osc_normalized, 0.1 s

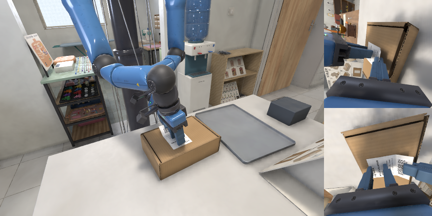R 515 -4 876, 0 21 -98, -100 -6 -1, 30. L 438 -7 880, 79 5 -61, -61 -4 -79, 0. Base. Camera 872 -197 1234, -80 32 -51, 40 91 -5

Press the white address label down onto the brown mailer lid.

[0.001, 0.001, -0.020, 0.000, 0.000, 0.000, 0.36, 0.000, 0.000, 0.000, 0.000, 0.000, 0.000, 0.99, 0.000, 0.000, 0.000]
